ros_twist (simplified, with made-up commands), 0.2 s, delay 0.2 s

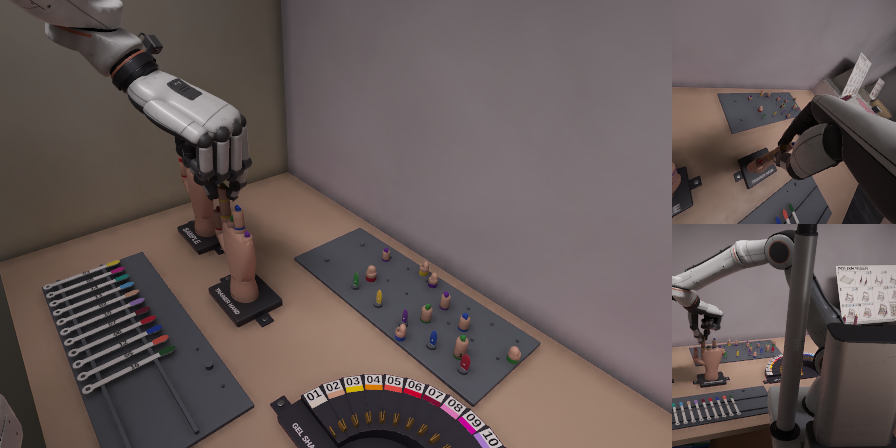R 459 431 211, 6 -2 -100, 81 -58 6, 0, tips 21 52 175, 23 83 177, 9 64 89, -15 61 80, -32 59 72. Base. Camera 372 -213 548, 34 77 -54, 92 -40 2

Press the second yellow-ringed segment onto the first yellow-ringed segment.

twist: {linear: {x: 0.002, y: 0.001, z: 0.045}, angular: {x: 0.00, y: 0.00, z: 0.00}}
gripper: {position: 0.001}
thumb: {thumb_x: 0.000, thumb_y: 0.000, thumb_z: 0.000}
index: {index_x: 0.000, index_y: 0.000, index_z: 0.000}
middle: {middle_x: 0.000, middle_y: 0.000, middle_z: 0.000}
ring: {ring_x: 0.000, ring_y: 0.000, ring_z: 0.000}
little: {little_x: 0.000, little_y: 0.000, little_z: 0.000}
cmd_vel: {linear: {x: 0.000, y: 0.000}, angular: {z: 0.00}}
